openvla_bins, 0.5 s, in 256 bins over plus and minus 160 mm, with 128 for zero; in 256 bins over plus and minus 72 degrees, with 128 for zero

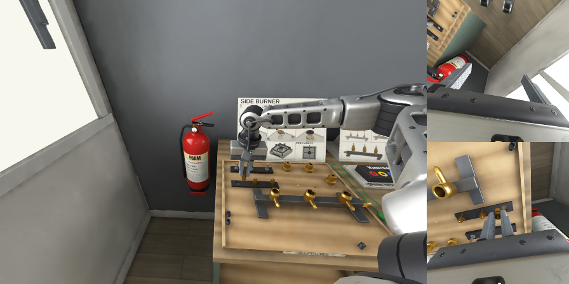R 111 108 539, 0 85 53, -100 -2 4, 13. L -287 -129 186, 0 85 52, -88 25 -41, 110. Base. Head -29 32. Camera 464, 0 -85 -52

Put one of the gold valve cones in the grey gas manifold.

185 127 68 128 128 128 23 128 128 128 128 128 128 255 128 128 128 128 128
